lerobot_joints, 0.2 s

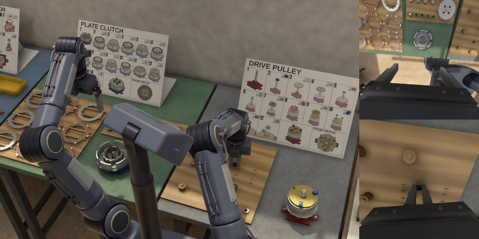R joints -50 60 -53 85 29 58 -14, 516 -61 25, 0 0 -100, 18 -98 0, 14. L joints -15 -5 -21 75 -23 107 -13, 323 392 356, 0 0 -100, 0 -100 0, 110. Torso joints 476. Base. Camera -654 -397 1432, 65 30 -70, 37 -93 -6
{"right_j1.pos": -50.1, "right_j2.pos": 60.1, "right_j3.pos": -52.9, "right_j4.pos": 84.8, "right_j5.pos": 28.9, "right_j6.pos": 58.4, "right_j7.pos": -13.6, "right_grip.pos": 13, "left_j1.pos": -15.1, "left_j2.pos": -5.3, "left_j3.pos": -20.6, "left_j4.pos": 74.8, "left_j5.pos": -22.9, "left_j6.pos": 106.9, "left_j7.pos": -12.8, "left_grip.pos": 100, "t1.pos": 475.7, "forward.pos": 0.0, "left.pos": 0.0, "turn_left.pos": 0.0}

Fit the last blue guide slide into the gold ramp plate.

{"right_j1.pos": -50.8, "right_j2.pos": 58.9, "right_j3.pos": -53.6, "right_j4.pos": 84.4, "right_j5.pos": 28.1, "right_j6.pos": 60.0, "right_j7.pos": -12.9, "right_grip.pos": 0, "left_j1.pos": -15.1, "left_j2.pos": -5.4, "left_j3.pos": -20.6, "left_j4.pos": 74.8, "left_j5.pos": -22.9, "left_j6.pos": 106.9, "left_j7.pos": -12.8, "left_grip.pos": 100, "t1.pos": 475.8, "forward.pos": 0.0, "left.pos": 0.1, "turn_left.pos": 0.0}
